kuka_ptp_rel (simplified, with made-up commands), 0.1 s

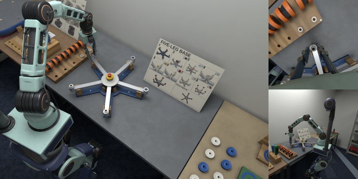R joints -22 43 -17 89 14 50 -60, 576 97 113, 1 0 -100, 87 -50 1, 35. Torso joints 332. Base. Camera -228 -565 1091, 55 23 -80, 43 -90 4

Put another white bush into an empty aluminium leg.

PTP_REL {A1 -0.35, A2 -0.73, A3 -0.14, A4 -0.30, A5 -0.30, A6 1.00, A7 0.49}
